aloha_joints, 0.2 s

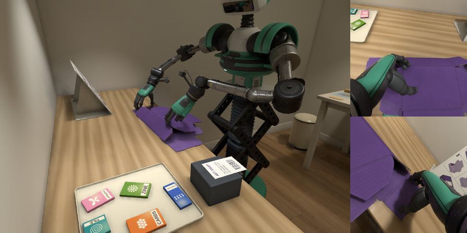R joints 41 67 -59 106 53 -39 20, 495 -261 18, 5 0 -100, 92 40 5, 83, tips 15 -2 124, 21 96 125, 4 96 125, -12 97 122, -28 97 106. L joints 48 48 -65 118 37 -64 104, 454 45 74, -3 -61 -79, -90 -34 29, 66, tips 15 -5 125, 24 -88 126, 6 -84 125, -10 -40 66, -21 -39 59. Torso joints 293. Base. Camera 857 893 475, -40 -83 -39, -90 43 1
[0.833, 0.836, -1.135, 2.068, 0.644, -1.113, 1.817, 0.68, 0.015, -0.005, 0.125, 0.024, -0.088, 0.126, 0.006, -0.084, 0.125, -0.010, -0.040, 0.066, -0.021, -0.039, 0.059, 0.721, 1.176, -1.036, 1.845, 0.929, -0.673, 0.342, 0.87, 0.015, -0.002, 0.124, 0.021, 0.096, 0.125, 0.004, 0.096, 0.125, -0.012, 0.097, 0.122, -0.028, 0.097, 0.106, 0.293, 0.000, 0.000, 0.000]

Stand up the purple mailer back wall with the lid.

[0.830, 0.829, -1.138, 2.046, 0.654, -1.098, 1.804, 0.78, 0.015, -0.005, 0.125, 0.024, -0.088, 0.126, 0.005, -0.103, 0.126, -0.010, -0.040, 0.066, -0.021, -0.039, 0.059, 0.706, 1.172, -1.040, 1.834, 0.906, -0.642, 0.354, 0.71, 0.018, 0.002, 0.125, 0.021, 0.096, 0.125, 0.004, 0.096, 0.125, -0.012, 0.097, 0.122, -0.028, 0.098, 0.105, 0.293, 0.000, 0.000, 0.000]
